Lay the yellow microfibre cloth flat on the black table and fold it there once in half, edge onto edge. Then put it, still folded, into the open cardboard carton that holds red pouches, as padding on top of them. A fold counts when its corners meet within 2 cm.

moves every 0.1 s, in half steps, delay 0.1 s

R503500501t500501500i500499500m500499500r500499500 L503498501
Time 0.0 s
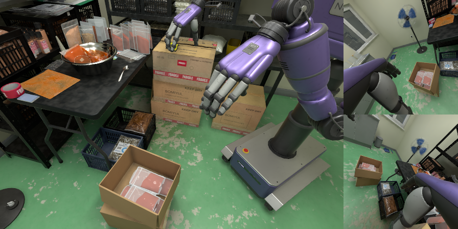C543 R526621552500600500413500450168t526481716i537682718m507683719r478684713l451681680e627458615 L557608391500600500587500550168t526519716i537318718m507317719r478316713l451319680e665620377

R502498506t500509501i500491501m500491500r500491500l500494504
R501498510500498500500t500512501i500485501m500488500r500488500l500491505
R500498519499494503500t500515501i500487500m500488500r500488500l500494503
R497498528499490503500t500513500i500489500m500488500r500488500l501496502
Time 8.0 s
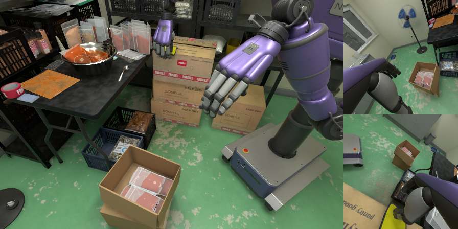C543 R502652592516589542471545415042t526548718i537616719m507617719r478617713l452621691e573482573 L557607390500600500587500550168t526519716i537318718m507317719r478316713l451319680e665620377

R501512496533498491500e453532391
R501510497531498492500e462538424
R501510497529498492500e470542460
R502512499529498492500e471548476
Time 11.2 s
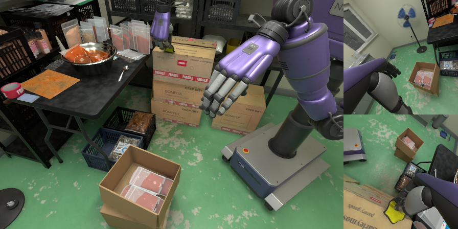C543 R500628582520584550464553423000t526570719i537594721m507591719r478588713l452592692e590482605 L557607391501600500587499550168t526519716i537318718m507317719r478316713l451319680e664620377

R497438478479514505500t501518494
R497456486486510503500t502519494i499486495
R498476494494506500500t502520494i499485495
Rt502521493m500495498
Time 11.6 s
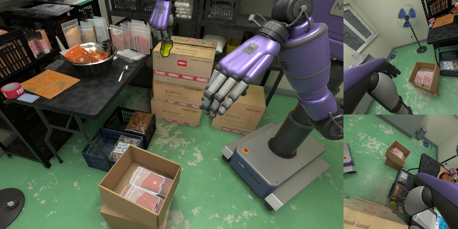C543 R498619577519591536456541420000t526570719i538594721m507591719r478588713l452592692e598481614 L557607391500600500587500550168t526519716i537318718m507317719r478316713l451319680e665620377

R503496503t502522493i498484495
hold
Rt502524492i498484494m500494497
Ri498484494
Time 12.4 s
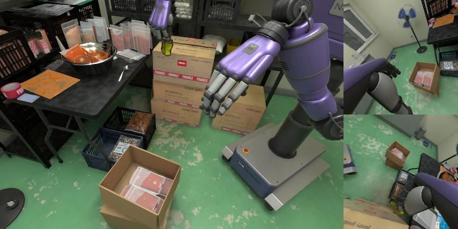C543 R499619577520591537457542420000t526571719i538593721m507591719r478588713l452592692e597481613 L557608391500600500587500550168t526519716i537318718m507317719r478316713l451319680e665620377

hold
hold
hold
hold
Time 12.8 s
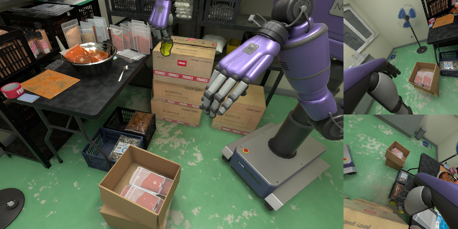C543 R499619578520591537457542420000t527571719i539594721m507591720r478588713l452592692e597481613 L557607391500600500587500550168t526519716i537318718m507317719r478316713l451319680e665620377

hold
hold
hold
hold
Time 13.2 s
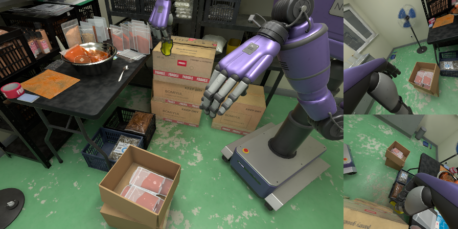C543 R499619578520591537457542420000t527571719i539594721m507591720r478588713l452592692e597481613 L557607391500600500587500550168t526519716i537318718m507317719r478316713l451319680e665620377

hold
hold
hold
hold
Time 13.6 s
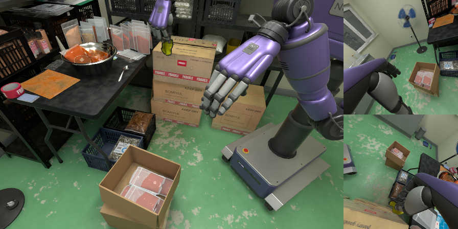C543 R499619578520591537457542420000t527571719i539594721m507591720r478588713l452592692e597481613 L557608391500600500587500550168t526519716i537318718m507317719r478316713l451319680e665620377

hold
hold
hold
hold
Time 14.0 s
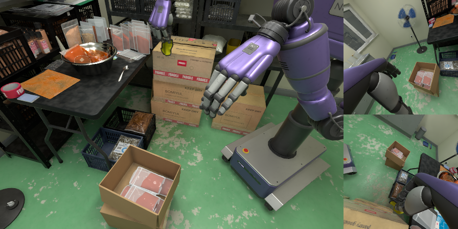C543 R499619578520591537457542420000t527571719i539594721m507591719r478588713l452592692e597481613 L557608391500600500587500550168t526519716i537318718m507317719r478316713l451319680e665620377

hold
hold
hold
R501496496497502503500
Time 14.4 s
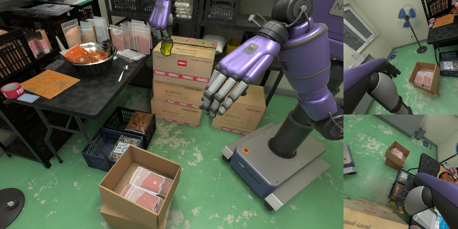C543 R499619578520591537457542420000t527571719i539594721m507591719r478588713l452592692e597481613 L557608391500600500587500550168t526519716i537318718m507317719r478316713l451319680e665620377

R497496486492504507500
R494496475487506513500
R489496461483510518500
R487494454478512522500
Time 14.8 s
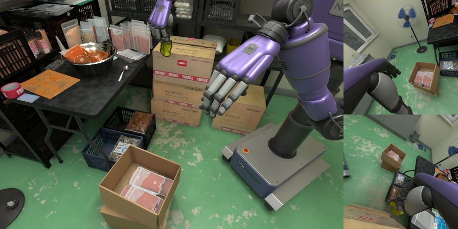C543 R496619571513595528449531420000t526571719i539594721m507591720r478588713l452592692e601482618 L557608391500600500587500550168t526519716i537318718m507317719r478316713l451319680e665620377

R485494450476512523500
R485496448474512523500
R485498448474512523500
R485498448474512523500
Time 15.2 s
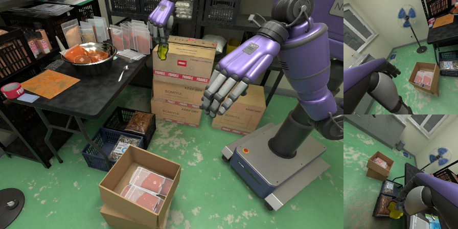C543 R490619558498600509438506422000t526571718i539594721m507591720r478588713l452592692e608486626 L557608391501600500587499550168t526519716i537318718m507317719r478316713l451319680e665620377

R487498448474512523500
R486500446474512523500
R486502446475512525500
R487502448475512525500
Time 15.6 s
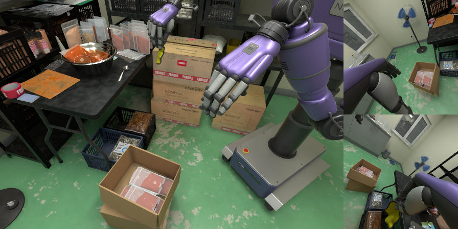C543 R485619545479597492432479430000t526571718i539594721m507592720r478588713l452592692e612493633 L557607391500600500587499550168t526519716i537318718m507317719r478316713l451319680e665620377

R487502448476512523500
R486502446476512523500
R486504446474512523500e459570503
R487506448474512523500e457586504
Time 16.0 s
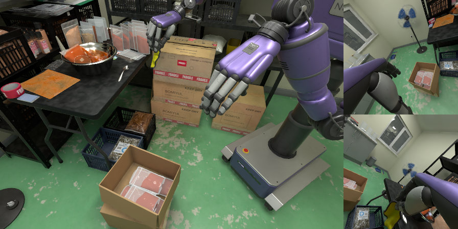C543 R480620532460589478431455443000t526572718i539594721m507592720r478588713l452592692e610503636 L557608391500600500587500550168t526519716i537318718m507317719r478316713l451319680e665620377

R487506448476512523500e458604508
R489506449477510520500e460614507
R488502453481510519500e467628507
R494498464485508513500e481626513
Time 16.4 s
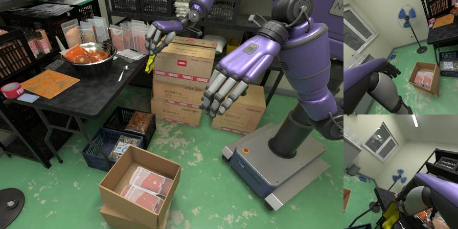C543 R475620519444577469435436458000t526572718i539594721m507592720r478588713l452592692e604520638 L557607391500600500587500550168t526519716i537318718m507317719r478316713l451319680e665620377

R500498481491506505500e491602511
R502490493e499580511
R508492497498500501500e501566508
R504492505498504501500e506576513
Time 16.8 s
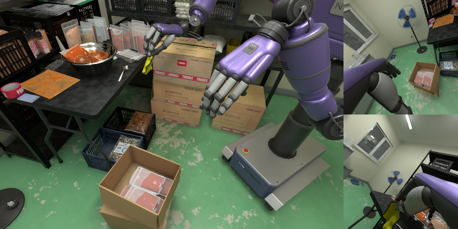C543 R473619515442575469435434463000t526572718i539594721m507592720r478588713l452592692e603529639 L557608391500600500587500550168t526519716i537318718m507317719r478316713l451319680e665620377

R503494509500506500500e517598518
R504494505
R507496496498500501500e519622513
R509500497e516614509 Le494504496
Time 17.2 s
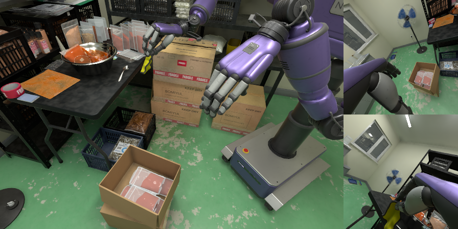C543 R471619514441575471433434465000t526572718i539594721m507592720r478588713l452592692e605540641 L557607391500600500587500550168t526519716i537318718m507317719r478316713l451319680e665620377

R511494501496502501500e515606506
R506488500e511602502
R507496502498504501500e508600497
R501500502e506602494
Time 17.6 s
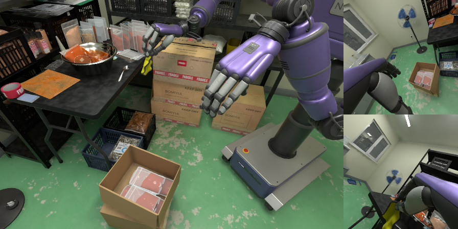C543 R471618511441575471433434467000t526572718i539594721m507592720r478588713l452592692e606550642 L557607391500600500587500550168t526519716i537318718m507317719r478316713l451319680e665620377

R501500502498504501500e506598492
R502494499e502590489
R501492496496504501500e496588480
R492492484497506499500e485598469
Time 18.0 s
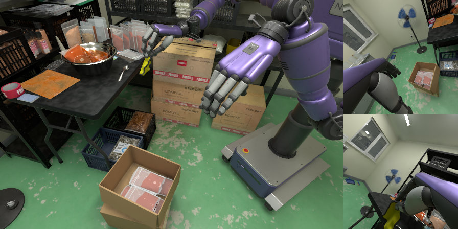C543 R470618509440575472431434469000t526572718i539594721m507592720r478588713l452592692e607561641 L557607391500600500587500550168t526519716i537318718m507317719r478316713l451319680e665620377

R489490472499508496500e477610457
R489486466501510496500e469610445
R489482468501510496500e467604439
R489482468499510496500e465600434
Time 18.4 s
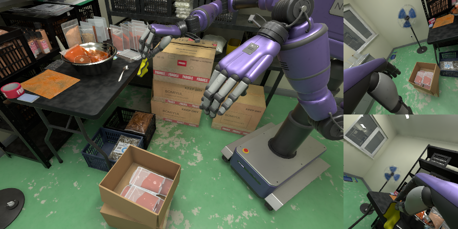C543 R467617502442578477426438474000t526572718i539594721m507592720r478588713l452592692e602578633 L557607391500600500587500550168t526519716i537318718m507317719r478316713l451319680e665620377

R484486465499512496500e462608420
R479484456500516494500e450604403
R479482450499516492500
R478478446499516492500
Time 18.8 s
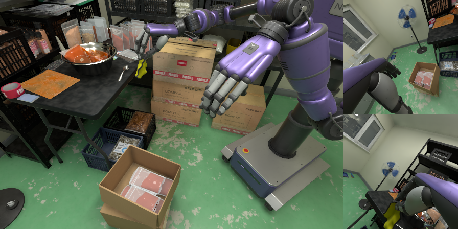C543 R462614493446583484419444483000t525572718i539594721m507592720r478588713l452592692e593595617 L557607391500600500587500550168t526519716i537318718m507317719r478316713l451319680e665620377

R475478445501518491500
R471478440503520491500
R471476434503520491500
R468474431502522489500
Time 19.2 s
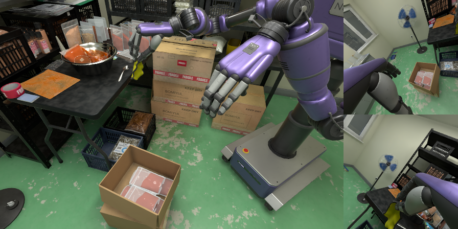C543 R457611480453588493412452494000t525572718i539593721m507592720r478588713l452592692e579604590 L557608391500600500587500550168t526519716i537318718m507317719r478316713l451319680e665620377

R465472427502526489500
R464472424502526489500e436486329
R464474424502524489500
R472474442502520493500e467478357
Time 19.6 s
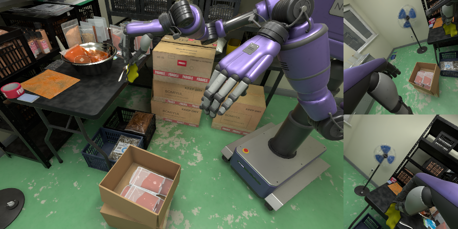C543 R449607464464593503407464511000t525572718i539593721m507592720r478588713l452592692e566601556 L557608390500600500587500550168t526519716i537318718m507317719r478316713l451319680e665620377

R483482461501514497500e484490396
R492490484501506502500e495498442
R496498499499502504500
hold
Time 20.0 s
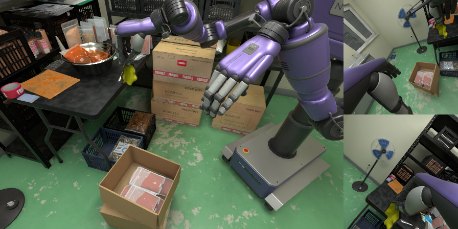C543 R447604458467594507407467516000t525572718i539593721m507592720r478588713l452592692e563599542 L557608391500600500587500550168t526519716i537318718m507317719r478316713l451319680e665620377

hold
hold
hold
hold
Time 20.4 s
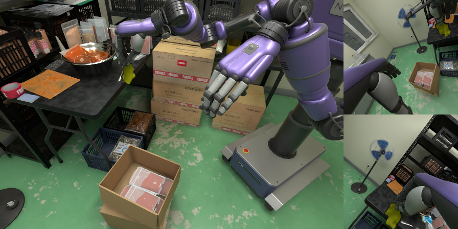C543 R446605458466594506408466516000t525572718i539593721m507592720r478588713l452592692e564599543 L557608391500600500587500550168t526519716i537318718m507317719r478316713l451319680e665620377

R501498504
R501498502
R501498502
hold
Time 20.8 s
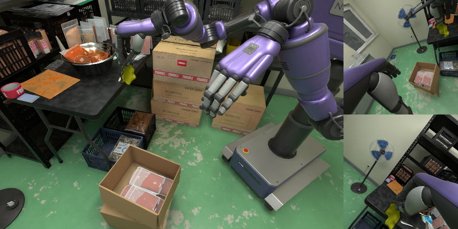C543 R446605458466594506408466516000t525572718i539593721m507592720r478588713l452592692e564599544 L557607391500600500587500550168t526519716i537318718m507317719r478316713l451319680e665620377

hold
hold
hold
hold
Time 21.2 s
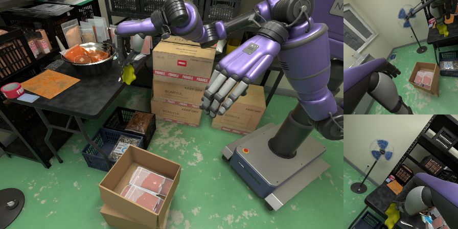C543 R446605458466594506408466516000t525572718i539593721m507592720r478588713l452592692e564599544 L557608391500600500587500550168t526519716i537318718m507317719r478316713l451319680e665620377

hold
hold
hold
hold
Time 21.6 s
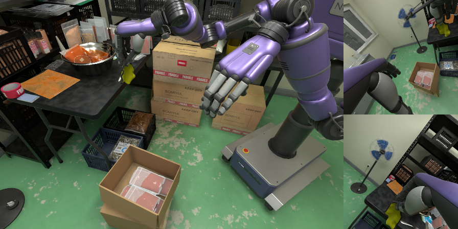C543 R446605458466594506408466516000t525572718i539593721m507592720r478588713l452592692e564599544 L557608391500600500587500550168t526519716i537318718m507317719r478316713l451319680e665620377

hold
hold
hold
hold
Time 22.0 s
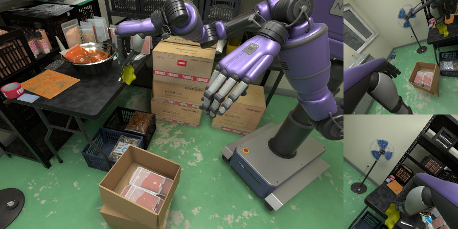C543 R446605458466594506408466516000t525572718i539593721m507592720r478588713l452592692e564599544 L557607391500600500587500550168t526519716i537318718m507317719r478316713l451319680e665620377

hold
hold
hold
R503504501e501516472 L503506501e497502480
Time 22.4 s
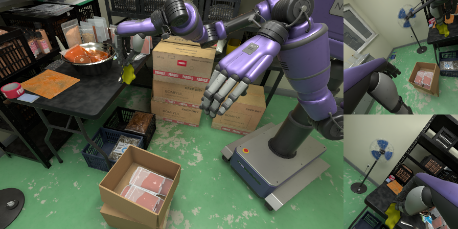C543 R446605458466594506408466516000t525572718i539593721m507592720r478588713l452592692e564599544 L557607391500600500587500550168t526519716i537318718m507317719r478316713l451319680e665620377

R503518501e508540461 L503518501e496514476
R502536499e510558454 L502532499e496530493
R501544497e510566454 L501542497e499544511
R503550501e511570456 L502558499501500497500e503552514
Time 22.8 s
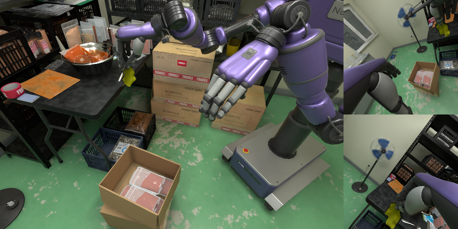C543 R446612459467594506407466516000t525572718i539593721m507592720r478588713l452592692e566611539 L557614390500600500587500550168t526519716i537318718m507317719r478316713l451319680e665626376

R504550499e511568458 L503566501501500497500e504554505
R502544499e507560464 L501564502501500497500e502552499
R502540499e503554465 L501556502501500497500e499548498
R503538501e502550468 L503556501501500497500e499546496
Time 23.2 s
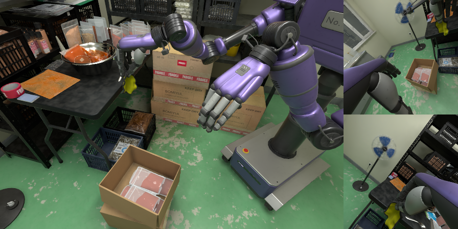C543 R446623458466594506407466516000t525572718i539593721m507592720r478588713l452592692e568626534 L557629391503600502587497550168t526519716i537318718m507317719r478316713l451319680e666638378

R503536501502500499500e500548468 L503554501501500497500e499546496
R503538501e500550468 L503558501501500497500e499548498
R503538501e502552468 L503560501501500497500e499550498
R503538501e502552470 L503560501501500497500e501550497
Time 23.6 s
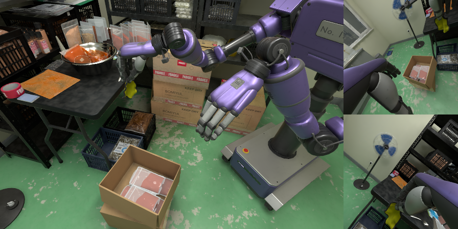C543 R446632459467594506407467516000t525572718i539593721m507592720r478588713l452592692e569638531 L558643391505600503587494550168t526519716i537318718m507317719r478316713l451319680e666650378

R502536499e501550470 L503560501501500497500e501548497
R502536499e502550470 L503562501503500497500e501550497
R501536502e502552470 L503564501503500497500e501550497
R501536502e502552468 L503564501501500497500e499550498
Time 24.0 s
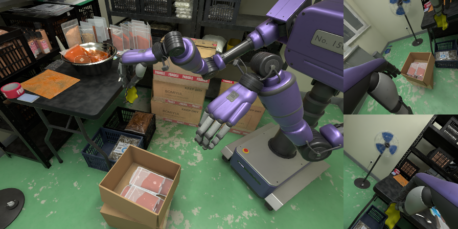C543 R446640459467594506407466516000t525572718i539593721m507592720r478588713l452592692e570650527 L558657391507600505586491550168t526519716i537318718m507317719r478316713l451319680e667661378

R502536499e505554465 L503564501501500497500e500552500
R502528499501502502500e504552461 L504556501501500497500e497548499
R502518499e501546460 L503540501501500497500e491540497
Re504528461 L503520501e491520497
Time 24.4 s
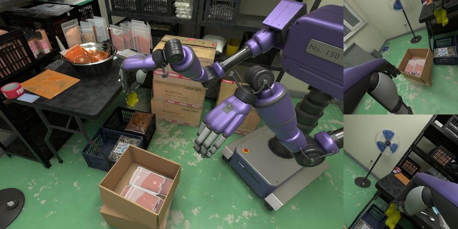C543 R446648458467594506407466516000t525572718i539593721m507592720r478588713l452592692e571662521 L558670391510599506586489550168t526519716i537318718m507317719r478316713l451319680e667672378

R503494501
L503496503500500500500
hold
R501508502500500500500
